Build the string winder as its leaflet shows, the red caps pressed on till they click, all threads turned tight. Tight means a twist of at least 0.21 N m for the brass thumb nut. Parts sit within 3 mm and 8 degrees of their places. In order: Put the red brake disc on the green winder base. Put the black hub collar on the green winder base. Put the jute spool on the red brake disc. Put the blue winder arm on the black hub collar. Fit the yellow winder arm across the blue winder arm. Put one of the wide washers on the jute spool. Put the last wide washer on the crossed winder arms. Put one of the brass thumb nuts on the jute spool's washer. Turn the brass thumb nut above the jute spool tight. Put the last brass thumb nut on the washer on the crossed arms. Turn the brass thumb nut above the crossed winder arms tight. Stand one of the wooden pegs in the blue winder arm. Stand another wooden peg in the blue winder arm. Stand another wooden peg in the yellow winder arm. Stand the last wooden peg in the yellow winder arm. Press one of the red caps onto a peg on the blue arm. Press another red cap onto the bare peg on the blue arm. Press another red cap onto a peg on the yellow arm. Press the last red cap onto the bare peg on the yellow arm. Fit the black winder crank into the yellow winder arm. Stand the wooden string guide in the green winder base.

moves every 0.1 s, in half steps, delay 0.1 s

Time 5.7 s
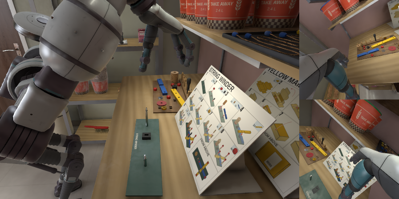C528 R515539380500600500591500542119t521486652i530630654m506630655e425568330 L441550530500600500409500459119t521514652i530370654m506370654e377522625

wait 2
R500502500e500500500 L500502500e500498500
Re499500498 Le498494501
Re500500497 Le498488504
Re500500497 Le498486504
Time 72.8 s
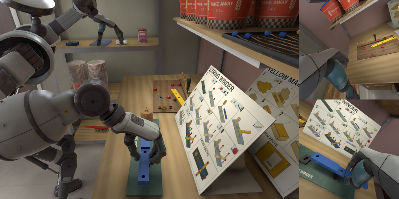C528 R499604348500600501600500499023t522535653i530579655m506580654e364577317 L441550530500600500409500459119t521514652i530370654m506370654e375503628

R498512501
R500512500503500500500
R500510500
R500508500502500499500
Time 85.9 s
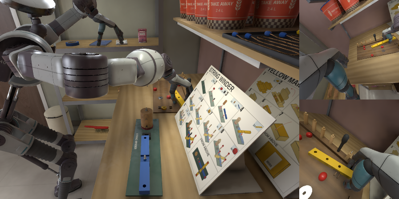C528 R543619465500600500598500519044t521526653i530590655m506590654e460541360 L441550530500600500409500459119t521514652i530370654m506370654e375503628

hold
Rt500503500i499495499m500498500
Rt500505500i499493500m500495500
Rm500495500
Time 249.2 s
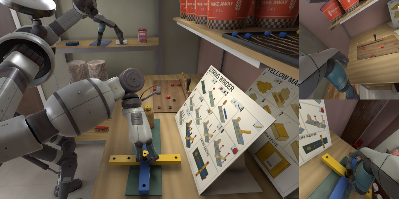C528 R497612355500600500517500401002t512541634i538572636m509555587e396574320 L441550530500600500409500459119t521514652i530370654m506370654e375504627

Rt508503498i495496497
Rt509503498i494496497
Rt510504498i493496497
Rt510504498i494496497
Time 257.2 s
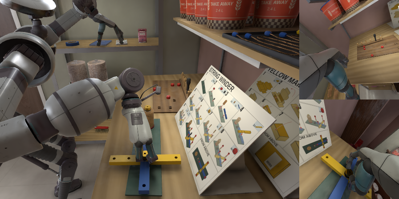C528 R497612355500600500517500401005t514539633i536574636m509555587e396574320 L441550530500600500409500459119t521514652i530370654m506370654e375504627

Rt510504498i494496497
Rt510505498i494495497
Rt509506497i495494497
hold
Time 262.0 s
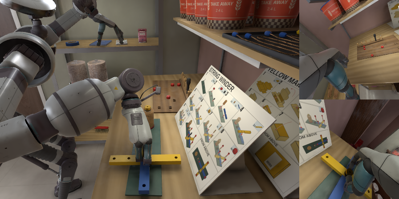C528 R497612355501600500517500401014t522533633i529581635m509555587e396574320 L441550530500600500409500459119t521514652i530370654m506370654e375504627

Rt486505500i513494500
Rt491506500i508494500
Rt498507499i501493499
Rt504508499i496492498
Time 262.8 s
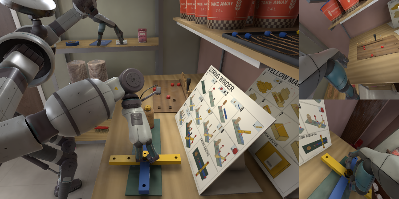C528 R497612355501600500517500401003t511541634i539573636m509555587e396574320 L441550530500600500409500459119t521514652i530370654m506370654e375504627

Rt509504498i494496497
Rt510504498i494496497
Rt511504498i494495497
Rt510505498i494495497
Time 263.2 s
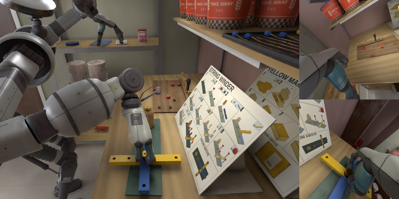C528 R497612355501600500517500401008t517537634i533576636m509555587e396574320 L441550530500600500409500459119t521514652i530370654m506370654e375504627

Rt509506497i495494497
hold
Rt503499499i498501499
Rt502498499i500504499
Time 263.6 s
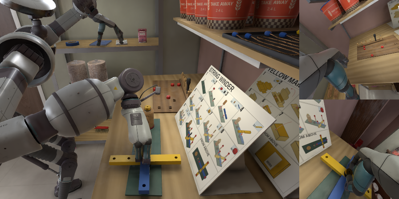C528 R497612355501600500517500401010t523536634i526577636m509555587e395574320 L441550530500600500409500459119t521514652i530370654m506370654e375504627

Rt501497499
Rt496499500i505502500
Rt490501500i511499500
Rt486504500i514495500
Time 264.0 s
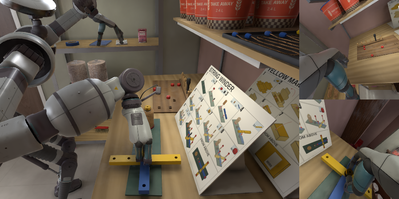C528 R497612355500600500517500401014t520534634i531581636m509555587e396574320 L441550530500600500409500459119t521514652i530370654m506370654e375504627

Rt488505500i510494500
Rt495506500i504493500
Rt502508499i498492498
Rt506509498i495491497
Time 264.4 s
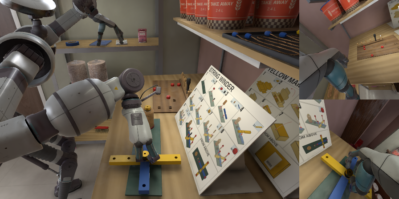C528 R497612355500600500517500401004t510540633i541573635m509555587e396574320 L441550530500600500409500459119t521514652i530370654m506370654e375504627

Rt507506499
Ri495494498
Rt507504498i494495497
Rt508504498i494495497
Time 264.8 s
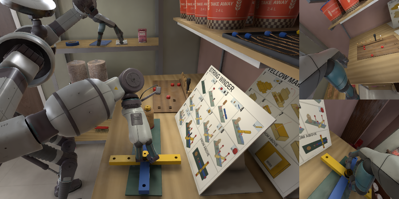C528 R497612355501600500517500401003t512540634i539573636m509555587e396574320 L441550530500600500409500459119t521514652i530370654m506370654e375504627

Rt509503498i493495497
Rt510504498i494495497
Rt510505498i493495497
Rt510506497i495494497
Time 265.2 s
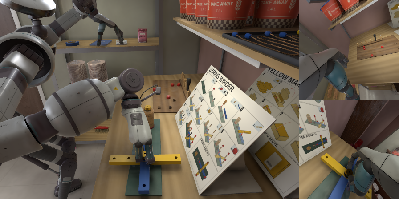C528 R497612355501600500517500401008t519537634i531576636m509555587e396574320 L441550530500600500409500459119t521514652i530370654m506370654e375504627

Ri496494497
Rt504499499i498500499
Rt502498499i499503499
Rt501498499i500504499
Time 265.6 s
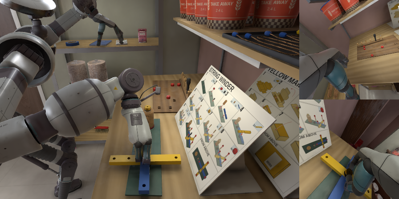C528 R497612355501600500517500401012t524535634i526578636m509555587e396574320 L441550530500600500409500459119t521514652i530370654m506370654e375504627

Rt498499500i504503500
Rt492500500i509500500
Rt487502500i513496500
Rt486504500i512494500
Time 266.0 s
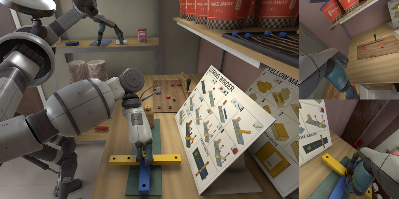C528 R497612355500600500517500401013t517534634i535580636m509555587e396574320 L441550530500600500409500459119t521514652i530370654m506370654e375504627

Rt492505500i506494500
Rt499507499i500493499
Rt505509499i496491498
Rt506509498i495492497
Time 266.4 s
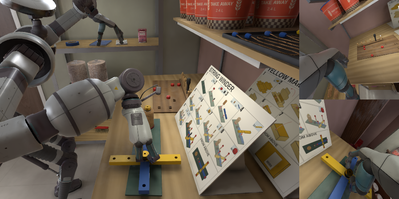C528 R497612355500600500517500401003t510541633i541573635m509555587e396574320 L441550530500600500409500459119t521514652i530370654m506370654e375504627

Rt506505499
Rt507504498i495495497
Rt508503498i494495497
Rt508503498i493496497
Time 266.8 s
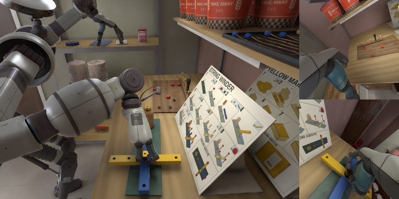C528 R497612355500600500517500401004t513540634i538573636m509555587e396574320 L441550530500600500409500459119t521514652i530370654m506370654e375504627

Rt509504498i493496497
Rt509505498i493495497
Rt509505498i494495497
Rt508506497i496494497
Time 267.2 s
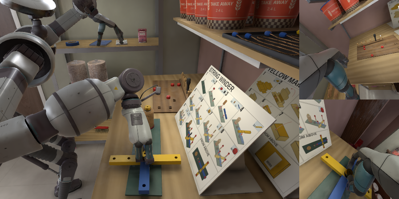C528 R497612355500600500517500401009t521536634i529577636m509555587e396574320 L441550530500600500409500459119t521514652i530370654m506370654e375504627

Ri498494497
Rt502499499i498502499
Rt501497499i499505499
Rt499497500i501504500
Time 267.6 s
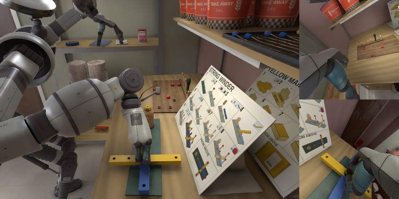C528 R497612355501600500517500401012t524535633i526579635m509555587e396574320 L441550530500600500409500459119t521514652i530370654m506370654e375504627

Rt494499500i507502500
Rt488501500i512498500
Rt486504500i514494500
Rt490505500i509494500
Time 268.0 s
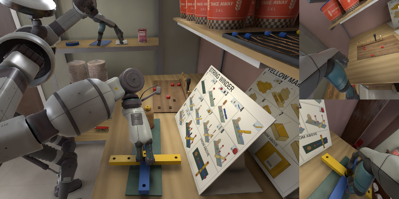C528 R497612355500600500517500401012t514534633i538579636m509555587e396574320 L441550530500600500409500459119t521514652i530370654m506370654e375504627

Rt496507500i502493499
Rt503508499i497492498
Rt506509498i495491497
Rt506505499i495493498
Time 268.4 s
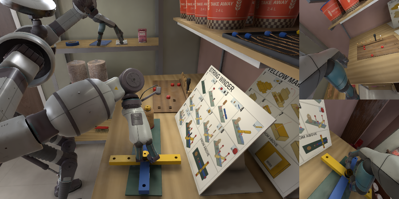C528 R497612355500600500517500401001t511542633i540572635m509555587e396574320 L441550530500600500409500459119t521514652i530370654m506370654e375504627

Rt506504499i495495498
Rt507503499
Rt508503498i494496497
Rt509503498i494496497
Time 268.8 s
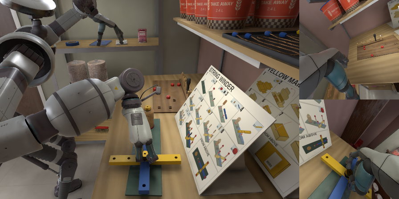C528 R497612355500600500517500401004t514539634i537573636m509555587e396574320 L441550530500600500409500459119t521514652i530370654m506370654e375504627

Rt509504498i493496497
Rt509505498i494495497
Rt509506497i495495497
Ri497494497
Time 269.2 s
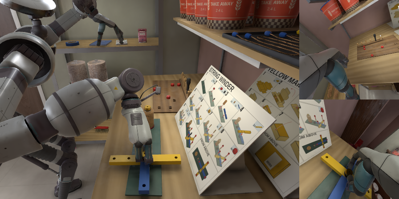C528 R497612355501600500517500401009t521536634i529576636m509555587e396574320 L441550530500600500409500459119t521514652i530370654m506370654e375504627

Rt504499499i498501499
Rt502498499i499504499
Rt501497500i500505500
Rt496498500i504503500
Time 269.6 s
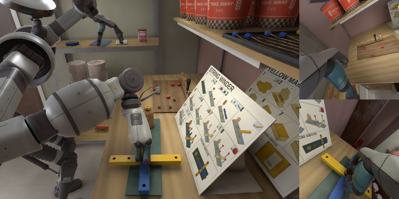C528 R497612355501600500517500401013t525534633i527580635m509555587e396574320 L441550530500600500409500459119t521514652i530370654m506370654e375504627

Rt490500500i509499500
Rt486503500i513495500
Rt487505500i511494500
Rt494506500i506494500
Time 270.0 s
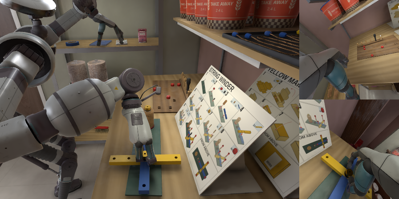C528 R497612355500600500517500401010t511536634i539577636m509555587e396574320 L441550530500600500409500459119t521514652i530370654m506370654e375504627

Rt501508499i500493498
Rt505509498i495491497
Rt507506499
Ri495494498
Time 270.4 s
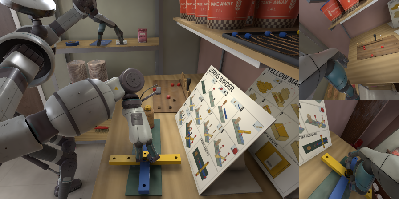C528 R497612355500600500517500401001t511542633i539572635m509555587e396574320 L441550530500600500409500459119t521514652i530370654m506370654e375504627

Rt506503499i495495498
Rt507503498i494496497
Rt508503498i494496497
Rt509503498i494496497
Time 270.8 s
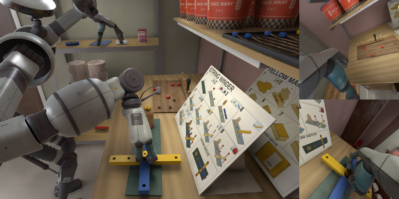C528 R497612355500600500517500401005t515539634i535574636m509555587e396574320 L441550530500600500409500459119t521514652i530370654m506370654e375504627

Rt509504498i494495497
Rt509505498i495495497
Rt508506497i496494497
Rt504499499i497500499
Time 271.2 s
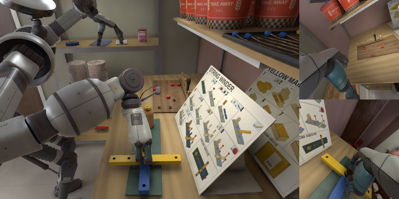C528 R497612355500600500517500401009t522536634i528577636m509555587e396574320 L441550530500600500409500459119t521514652i530370654m506370654e375504627

Rt503498499i499503499
Rt502497500i500505500
Rt499498500i503503500
Rt492500500i507501500
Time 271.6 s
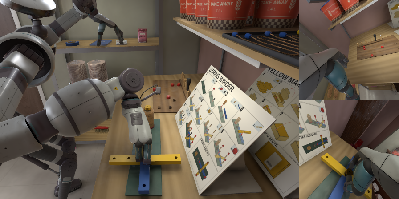C528 R497612355501600500517500401014t525533633i527581636m509555587e396574320 L441550530500600500409500459119t521514652i530370654m506370654e375504627

Rt487502500i512497500
Rt486504500i513494500
Rt491505500i508494500
Rt498507500i501493499
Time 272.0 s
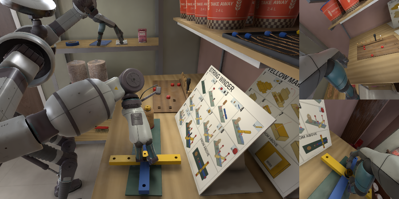C528 R497612355500600500517500401008t510537633i541576636m509555587e396574320 L441550530500600500409500459119t521514652i530370654m506370654e375504627

Rt504509499i496492498
Rt506509498i495491497
Rt506505499i496494498
Rt506504499i495495498
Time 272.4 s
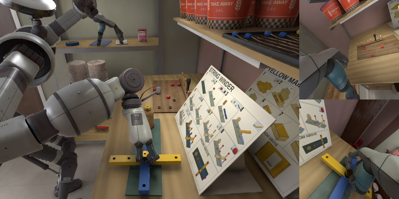C528 R497612355500600500517500401001t511542634i540572636m509555587e396574320 L441550530500600500409500459119t521514652i530370654m506370654e375504627

Rt507503498i494496497
R500502500t508503498i494496497
Rt509503498i494496497
Rt510504498i494496497
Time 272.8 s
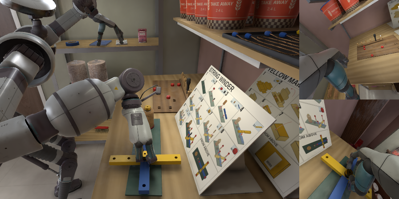C528 R497612355500600500517500401006t516538634i535574636m509555587e396574320 L441550530500600500409500459119t521514652i530370654m506370654e375504627

Rt510505497i494495497
Rt509506497i495495497
hold
Rt503499499i498502499
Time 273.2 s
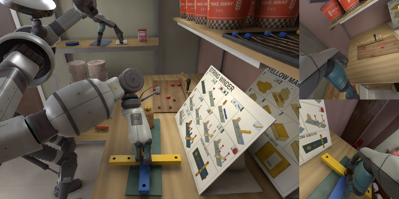C528 R497612355501600500517500401009t523536634i527577636m509555587e396574320 L441550530500600500409500459119t521514652i530370654m506370654e375504627

Rt502497500i500504500
Rt500497500i501504500
Rt495499500i505502500
Rt489501500i510499500
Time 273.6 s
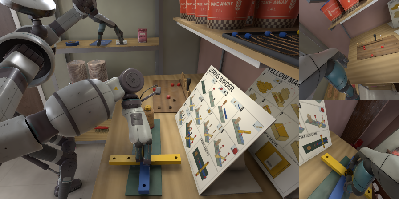C528 R497612355501600500517500401014t523533634i528581636m509555587e396574320 L441550530500600500409500459119t521514652i530370654m506370654e375504627

Rt486504500i513495500
Rt488505500i510494500
Rt495506499i504493499
Rt502508499i498492498
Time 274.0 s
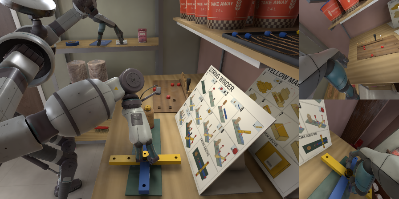C528 R497612355500600500517500401006t509538634i541575636m509555587e396574320 L441550530500600500409500459119t521514652i530370654m506370654e375504627

Rt506509498i495491497
Rt506506499
Rt506504499i496495498
Rt507503499i495496498
